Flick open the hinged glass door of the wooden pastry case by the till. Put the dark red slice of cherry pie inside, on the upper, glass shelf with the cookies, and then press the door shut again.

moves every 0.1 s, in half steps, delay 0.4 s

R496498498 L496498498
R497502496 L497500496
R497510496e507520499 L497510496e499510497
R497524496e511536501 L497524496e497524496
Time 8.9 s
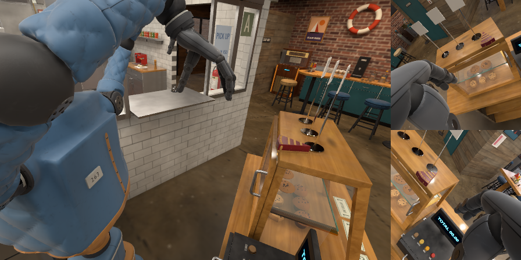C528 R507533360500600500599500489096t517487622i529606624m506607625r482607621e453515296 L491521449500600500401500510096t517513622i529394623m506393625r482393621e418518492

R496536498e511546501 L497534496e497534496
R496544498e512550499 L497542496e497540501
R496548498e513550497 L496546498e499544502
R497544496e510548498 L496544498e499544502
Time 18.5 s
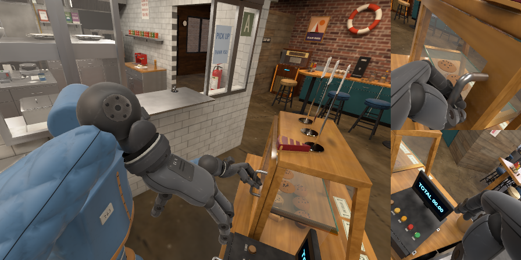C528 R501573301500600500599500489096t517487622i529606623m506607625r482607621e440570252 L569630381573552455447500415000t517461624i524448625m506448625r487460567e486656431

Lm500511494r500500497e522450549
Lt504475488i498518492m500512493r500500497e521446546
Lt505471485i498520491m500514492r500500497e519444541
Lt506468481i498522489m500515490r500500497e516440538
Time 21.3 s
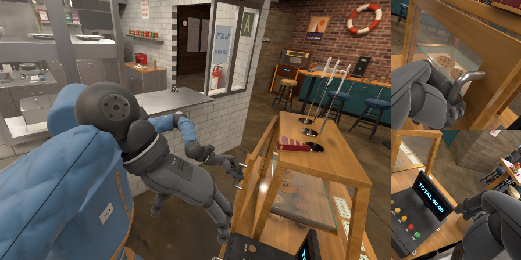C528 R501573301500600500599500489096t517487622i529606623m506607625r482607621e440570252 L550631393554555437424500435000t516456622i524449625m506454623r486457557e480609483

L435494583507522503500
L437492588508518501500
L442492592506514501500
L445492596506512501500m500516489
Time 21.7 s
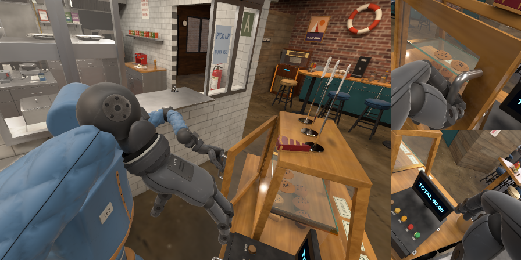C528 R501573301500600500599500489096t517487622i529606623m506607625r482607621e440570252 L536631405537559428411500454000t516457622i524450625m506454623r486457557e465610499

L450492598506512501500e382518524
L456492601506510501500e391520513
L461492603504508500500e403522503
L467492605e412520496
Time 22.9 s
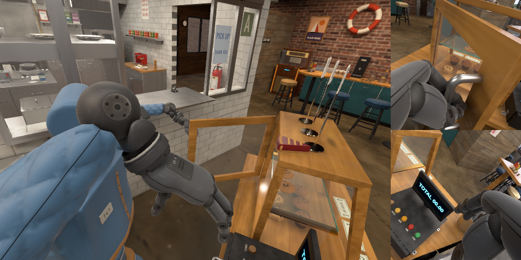C528 R501573302500600500599500489096t517487622i529606623m506607625r482607621e440570252 L506630470518565426403499475000t516456622i524450625m506454623r486457557e398622512

L509498603e534498506
L513498595e545500507
L512496582t507465479
L510496566500498500500t506468482i498521490m500514491
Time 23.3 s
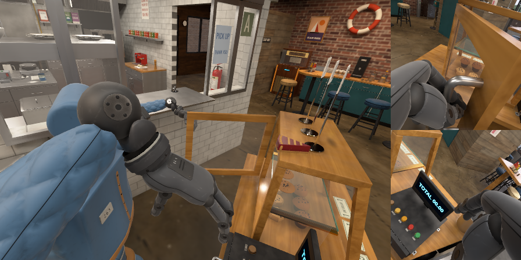C528 R501573302500600500599500489096t517487622i529606623m506607625r482607621e440570252 L506630495518564426403500476000t516456622i524450625m506454623r486457557e401622513

L507498544t504480490i499511495m500504496r500501502
L500496524t501504500i501493500m500486502r500502506
L496496509t500523502i502484500m500477502r500501507
L497498501t500524502i502481500r500501506
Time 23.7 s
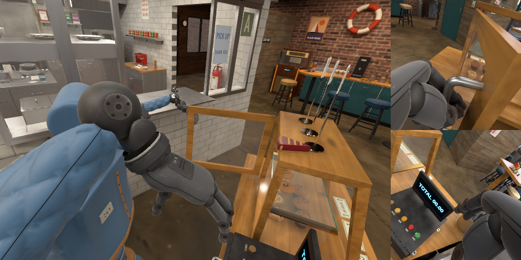C528 R501573302500600500599500489096t517487622i529606623m506607625r482607621e440570252 L509630514518564426403500476000t516456622i524450625m506454623r486457557e410621514

Li502483500m500484501r500501505
hold
L497496497
hold
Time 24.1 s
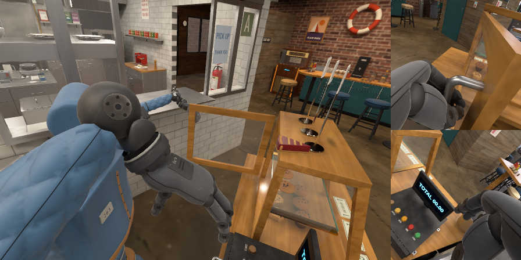C528 R500573302500600500599500489096t517487622i529606623m506607625r482607621e440570252 L510630520518564426403500476001t517461622i524444625m506443624r487459562e412620514

hold
hold
L497496497
L498496495
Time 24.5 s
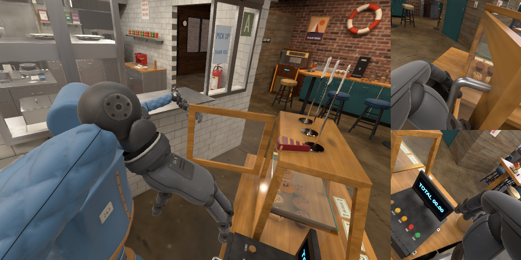C528 R501573302500600500599500489096t517487622i529606623m506607625r482607621e440570252 L510630520519564426403500476036t516479624i526427625m506427625r487460567e412620514

L498496495
hold
hold
L496494505t500503500i500497500m500497500
L493492512t500509500i501491500m500491500
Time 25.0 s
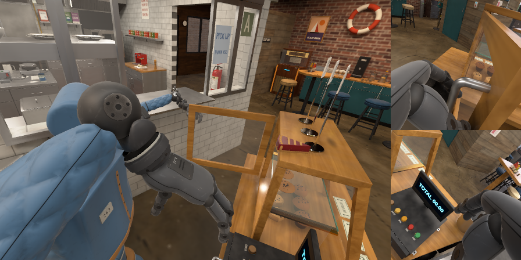C528 R501573302500600500599500489096t517487622i529606623m506607625r482607621e440570252 L510630519519564426403500475037t516480624i526427625m506427625r487460567e412620514

L489490526t500514500i501486500m500486500
L488488538t500517500i502483500m500483500
L487484545t500516500i501485500m500485500
L488478543
L488462532500498500500
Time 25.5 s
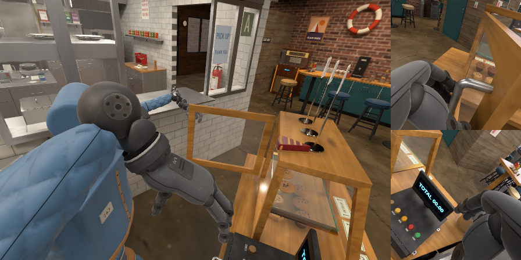C528 R501573302500600500599500489096t517487622i529606623m506607625r482607621e440570252 L509629521519564426403500475047t516485624i526421625m506421625r487460567e413619514

L490440522500494500500
L491416509502490501500
L494400499502486501500
L498392495502486501500
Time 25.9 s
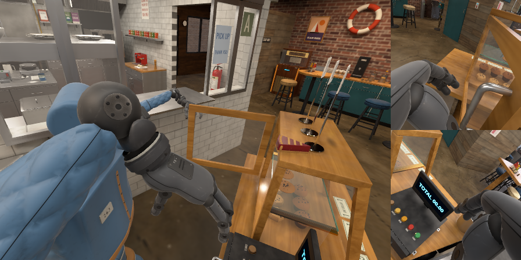C528 R501573302500600500599500489096t517487622i529606623m506607625r482607621e440570252 L507626531519564426403500475082t516503624i528404625m506404625r487460567e418617515

L498394495502486501500
L504404486502486501500
L511414474502486501500
L521428457501486503500
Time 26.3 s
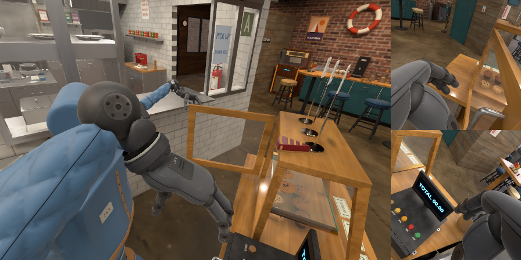C528 R501573302500600500599500489096t517487622i529606623m506607625r482607621e440570252 L506607534525565428406500467083t516504624i528404625m506404625r487460567e423613514

L530442441500486500500
L541456426500486500500
L548468416500486500500
L550474411500486500500
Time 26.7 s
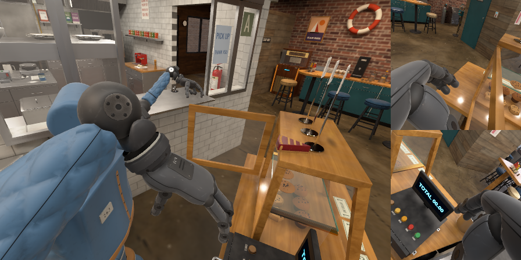C528 R501573302500600500599500489096t517487622i529606623m506607625r482607621e440570252 L508590531531566432409499458083t516504624i528404625m506404625r487460567e429608514

L549476410500486500500
L547476409500486500500
L546478406501486498500
L546480406501486498500
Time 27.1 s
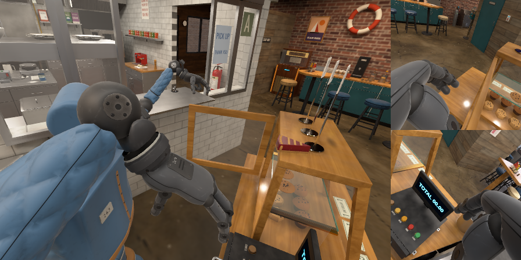C528 R501573302500600500599500489096t517487622i529606623m506607625r482607621e440570252 L518580516538567436414498448083t516504624i528404625m506404625r487460567e432607513

L546482406500484500500e546474481
L544482406498484499500e545470478
L540482404499486497500
L540484404499486497500
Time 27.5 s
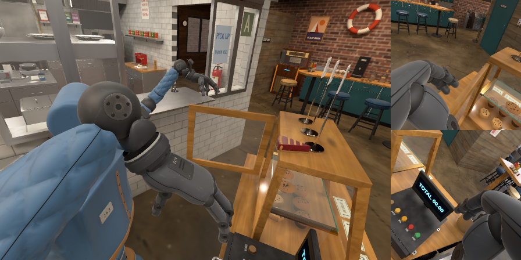C528 R501573302500600500599500489096t517487622i529606623m506607625r482607621e440570252 L529575497545567441421499439083t516504624i528404625m506404625r487460567e438604511

L540488404498486499500
L539490401498486499500
L539490401501486498500
L537490402499486497500e557464446
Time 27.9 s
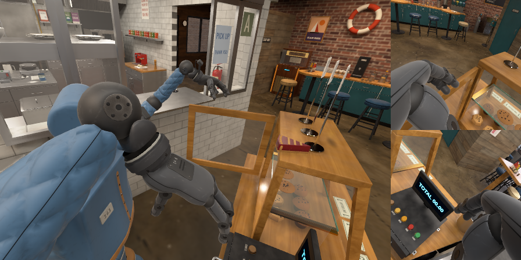C528 R501573302500600500599500489096t517487622i529606623m506607625r482607621e440570252 L541572474552566447429499429083t516504624i528404625m506404625r487460567e451597505

L535492402499486497500e554464441
L533494401499486497500e556466433
L533496401499488497500e554470428
L533498401500488496500e552474422
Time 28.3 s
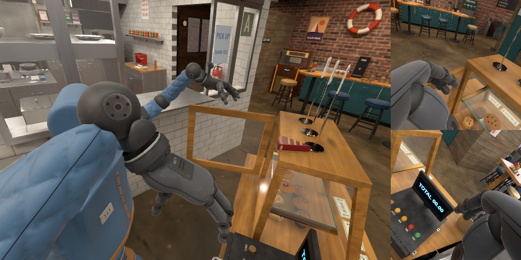C528 R501573302500600500599500489096t517487622i529606623m506607625r482607621e440570252 L550570455558566452436499423083t516504624i528404625m506404625r487460567e461591497

L531498400498486495500e548474416
L529500399497486497500e544476410
L528500401498488495500e540480404
L532504407500488496500e535486402
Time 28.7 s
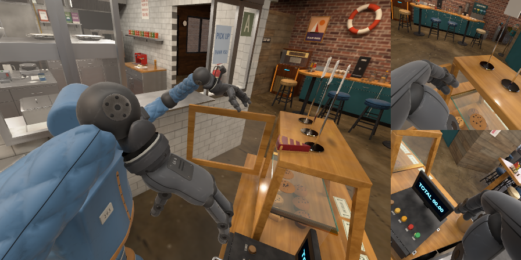C528 R501573301500600500599500489096t517487622i529606623m506607625r482607621e440570252 L559569431564564458445500416083t516504624i528404625m506404625r487460567e476582478

L537504416499490497500e528490401
L544504430499494497500
L548504447499496497500
L540502469
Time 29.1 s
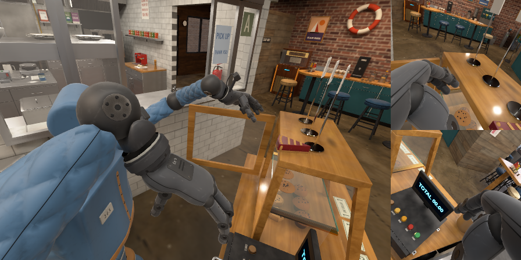C528 R501573301500600500599500489096t517487622i529606623m506607625r482607621e440570252 L567570409570562464454500411083t516504624i528404625m506404625r487460567e484578458

L526502485
L510500498
L499498502
hold
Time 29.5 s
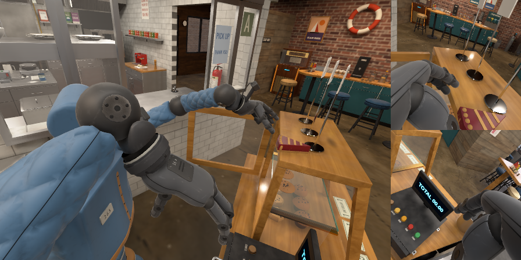C528 R501573301500600500599500489096t517487622i529606623m506607625r482607621e440570252 L577571394572561467459500409083t516504624i528404625m506404625r487460567e488577440

hold
hold
hold
L498498505
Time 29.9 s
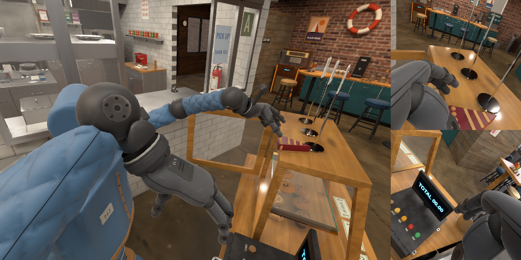C528 R501573301500600500599500489096t517487622i529606623m506607625r482607621e440570252 L580572393572561467459500409083t516504624i528404625m506404625r487460567e488578439

hold
L498498505
L497498503
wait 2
L503504499t501499500
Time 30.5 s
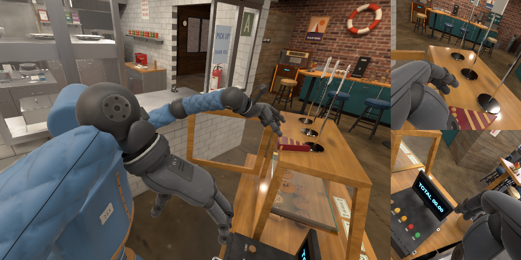C528 R501573301500600500599500489096t517487622i529606623m506607625r482607621e440570252 L580572393573561467459500409083t516504624i528404625m506404625r487460567e488578439

L511510496t501495501i500501500m500502500r500500499
L519520491t500499500m500501500r500500501
L527528488t500498500r500500499
L527532488t500495500i500502500m500502499r500500498
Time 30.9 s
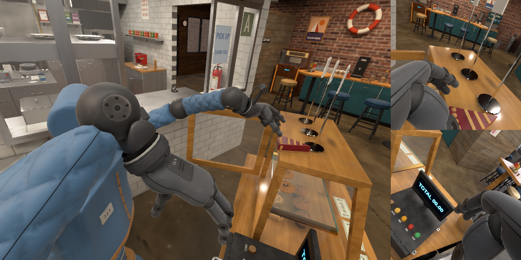C528 R501573301500600500599500489096t517487622i529606623m506607625r482607621e440570252 L581572393573560467459500409083t516503624i528404625m506404625r487460567e489578439

L524530491t500498500i500503500m500503500r500500501
L516530494t500497500i500503500m500504500r500500501
L510526498t500496500i499506500m500506500
L504520500t500490500i499510500m500511500
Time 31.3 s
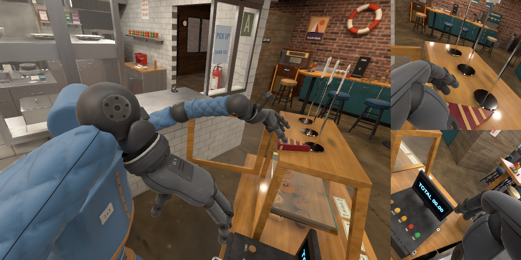C528 R501573301500600500599500489096t517487622i529606623m506607625r482607621e440570252 L587579390572561467459500409078t517500624i528405625m506405625r487460566e490581434

L500512500t500491500i499510500m500512500
L499506502t500491500i499510500m500512500
Lt500492500i499511500m500499500
Lt500501500i500499500m500501500
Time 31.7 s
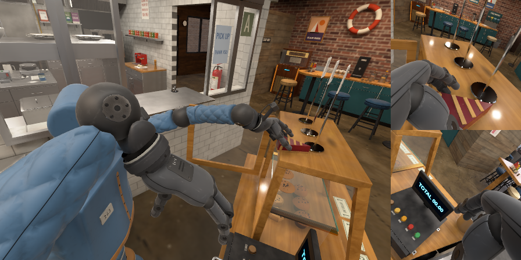C528 R501573301500600500599500489096t517487622i529606623m506607625r482607621e440570252 L590585389573561467459500409065t517494624i527412625m506413625r487460567e492585432

Lt500497500i500497500m500503499r500500498
Lt500494499i500500499m500507498r500500497
Lt500492499
Lt500490499i500505499m500509499r500500497
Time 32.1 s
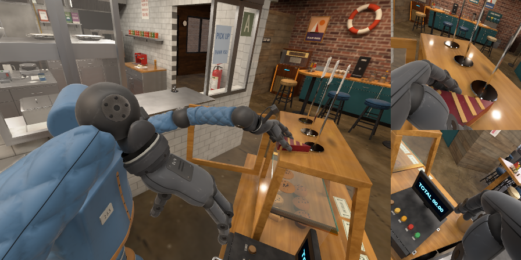C528 R501573301500600500599500489096t517487622i529606623m506607625r482607621e440570252 L590586389573560467459500409053t517488624i526422625m506417625r487460567e492585432

Li500504500m500509499r500500497
Li500504500m500510499
Lr500500497
Lt500491499
hold
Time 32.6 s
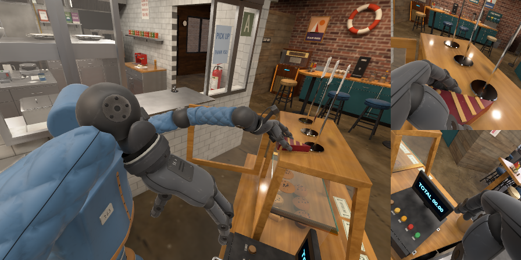C528 R501573301500600500599500489096t517487622i529606623m506607625r482607621e440570252 L590586389573561467459500409050t517487623i526422624m506419625r487460562e492585432

Lr500499498
L495494502
L495486502e497490492
L494474504r500499498e494484489
L492466503
L492472503
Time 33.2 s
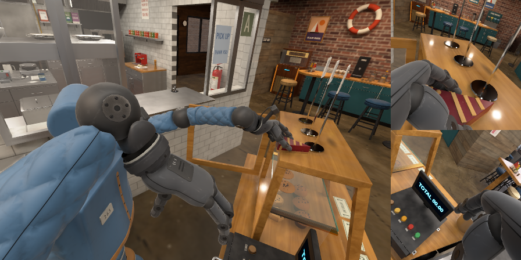C528 R501573301500600500599500489096t517487622i529606623m506607625r482607621e440570252 L590586389573561467459501409049t517487623i526423625m506420625r487459558e492585432

L495480502
L497488503
hold
hold
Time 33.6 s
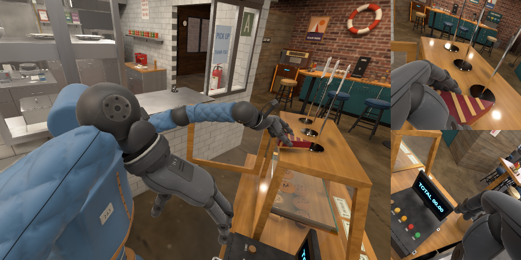C528 R501573301500600500599500489096t517487622i529606623m506607625r482607621e440570252 L590580389572561467459500409049t517487623i526423625m506420625r487458556e491582431

L485496509
L474496515
L454496526500504500500
L434496534500506500500
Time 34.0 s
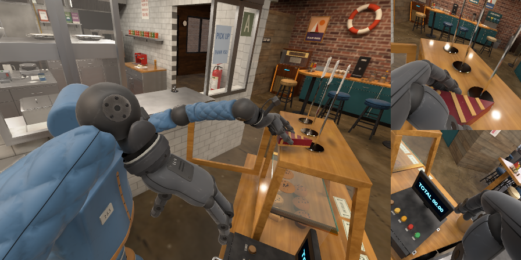C528 R501573301500600500599500489096t517487622i529606623m506607625r482607621e440570252 L590579389572561467459500409049t517487623i526423625m506420625r487458556e490582430

L419496545498506499500e487500595
L412498546500506500500e479498593
L418510547499508502500e479510587
L433524543499510502500e481520577
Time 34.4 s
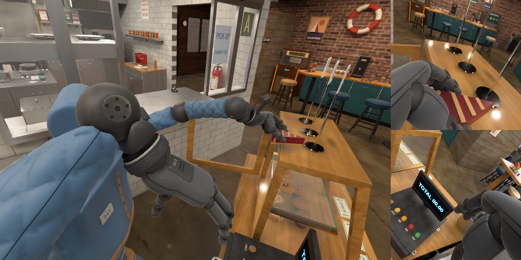C528 R501573301500600500599500489096t517487622i529606623m506607625r482607621e440570252 L581579393572560466457501410049t517487623i526423625m506420625r487458556e490582444

L456546540501510503500e483528569
L478564536501510503500
L496582533499512502500
L509592530500514500500
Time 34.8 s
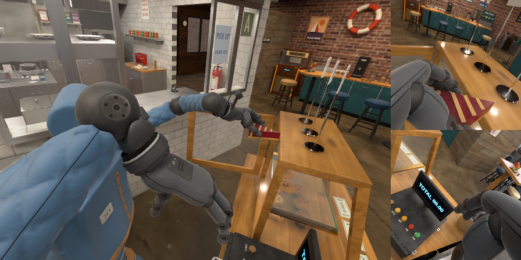C528 R500573301500600500599500489096t517487622i529606623m506607625r482607621e440570252 L564582403570560461451500413049t517487623i526423625m506420625r487458556e485584464

L513598530500514500500e486554546
L515598531500512500500
L515596531500512500500
L517598527500512500500
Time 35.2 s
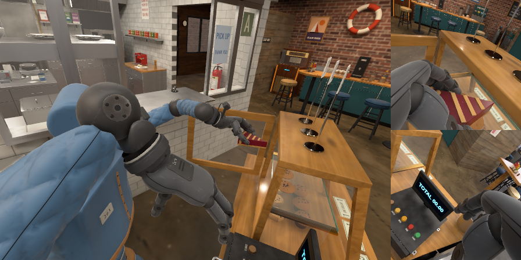C528 R501573301500600500599500489096t517487622i529606623m506607625r482607621e440570252 L562599410566560455444500417049t517487623i526423625m506420625r487458556e482595477

L522590519500512500500e488542521
L529580508500512500500e497530507
L538564497500510500500
L548552484500508500500
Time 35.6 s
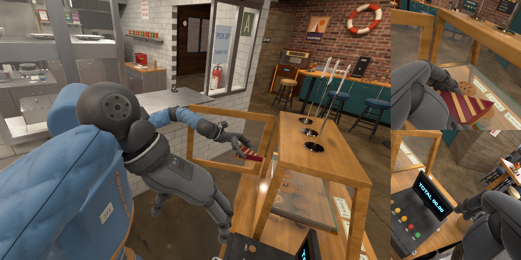C528 R501573301500600500599500489096t517487622i529606623m506607625r482607621e440570252 L566622416562560449436500423049t517487623i526423625m506420625r487458556e478606485

L559540469500506500500
L567528457500506500500
L571518448500506500500e545508428
L574514445500504500500e546506415
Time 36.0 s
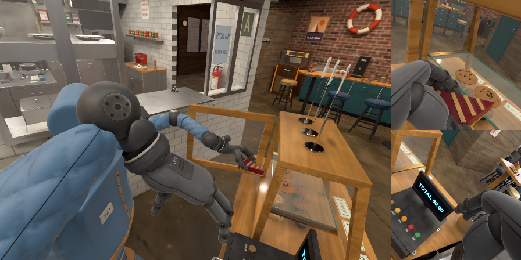C528 R501573302500600500599500489096t517487622i529606623m506607625r482607621e440570252 L575638416557561444430500429049t517487623i526423625m506420625r487458556e480613484

L569510447e541506413
L562508453e534508412
L556502457499500497500e530506413
L550502461
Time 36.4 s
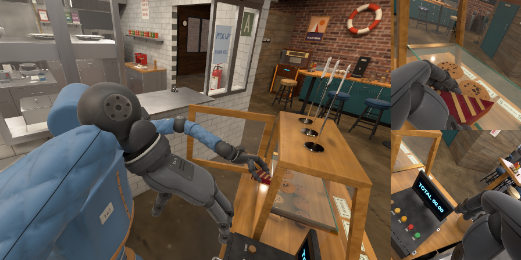C528 R501573301500600500599500489096t517487622i529606623m506607625r482607621e440570252 L591644405554561442427500432049t517487623i526423625m506420625r487458556e489615469

L538506469
L527508479500500500500
L514510489
L505514493t500493500i500502500m500506499r500499500
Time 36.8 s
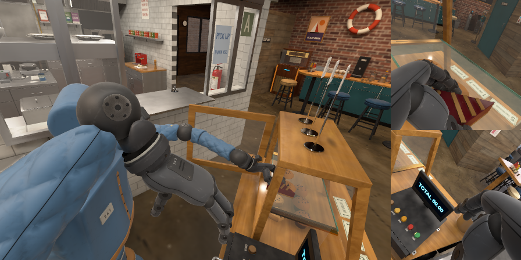C528 R501573301500600500599500489096t517487622i529606623m506607625r482607621e440570252 L603646397554560441426500432049t517487623i526423625m506420625r487458556e494617456

L502516496t500497500i500501500m500502500r500499500
L499516497t500499500i500499500m500499501r500501500
Lt500501500i500498500m500498501r500501500
Lt500501500i500497500m500497501
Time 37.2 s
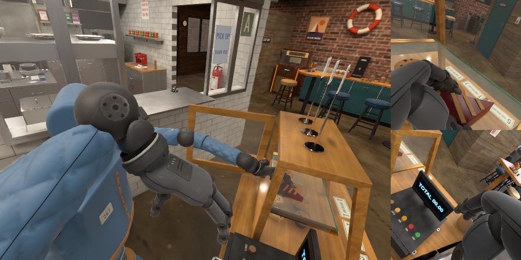C528 R500573301500600500599500489096t517487622i529606623m506607625r482607621e440570252 L609647393554560441426501433049t517488623i526424625m506420624r486458556e497618444

Lt500502500i500496500m500496501
Lt500505500i501492500m500492501r500500502
Lt500511500i501487500m500484501r500501504
Lt500515500i502484500m500476501r500501509
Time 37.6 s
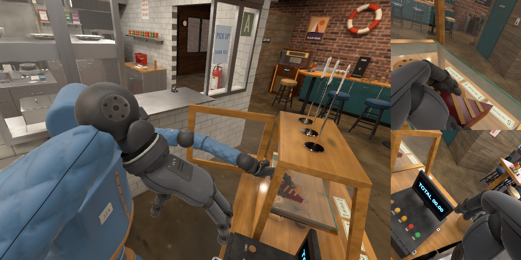C528 R500573301500600500599500489096t517487622i529606623m506607625r482607621e440570252 L609647393555560442426502432052t517490623i526422625m506420624r487458556e497618443

Lt500514500i501488501m500471500r500501508
Lt500508500m500475498
Li501495500m500482498r500500503
hold
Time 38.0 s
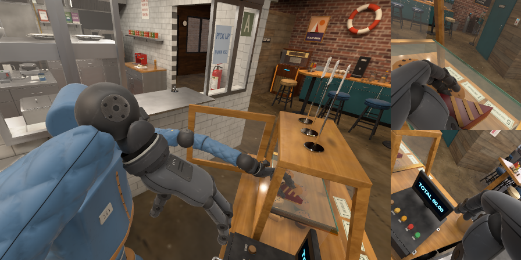C528 R500573301500600500599500489096t517487622i529606623m506607625r482607621e440570252 L609647392555560441426502433075t517501623i528408625m506410624r487459561e497618443

Lm500498500
Lm500502501
Lm500505501
Lt500502500i500498500m500505502
